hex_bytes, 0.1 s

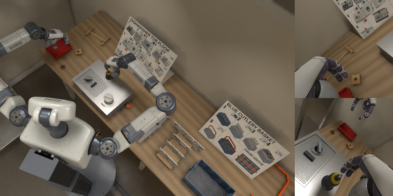R -110 1281 759, 1 100 0, -81 1 58, 64, tips 15 7 125, 24 86 125, 6 86 125, -10 40 66, -22 39 60. L -439 1261 919, 0 100 0, -74 0 -67, 46, tips 15 -16 124, 24 -78 125, 6 -77 125, -10 -40 66, -21 -39 59. Base. Camera 1478, 7 91 41, 100 -8 0

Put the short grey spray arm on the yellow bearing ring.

82A6B28027FC7F482355D800800800800800800800800800800800800800800800800800800800800800851800800800800800800800800800800800800800800800800800800
